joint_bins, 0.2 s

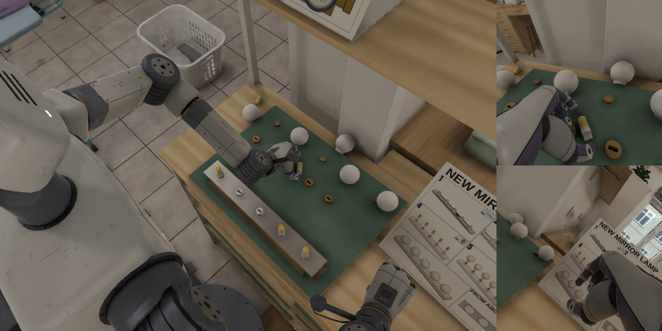R joints 16 85 -67 121 -51 -33 123, 442 -340 135, 46 10 -88, 86 19 47, 13, tips 15 27 124, 15 67 126, 6 44 74, -10 40 66, -21 39 59. L joints 63 20 -111 91 12 -72 153, 553 38 32, 31 -36 -88, -76 -65 0, 34, tips 15 -13 124, 15 -81 125, 6 -44 74, -10 -40 66, -22 -39 59. Torso joints 871. Base. Camera 135 -373 1022, 27 45 -85, 74 -67 -12

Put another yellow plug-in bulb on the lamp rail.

128 128 128 128 128 128 128 35 128 128 128 128 128 128 128 128 128 128 128 128 128 128 128 127 127 128 125 128 130 128 91 128 128 128 128 128 128 128 128 128 128 128 128 128 128 128 128 128 128 128
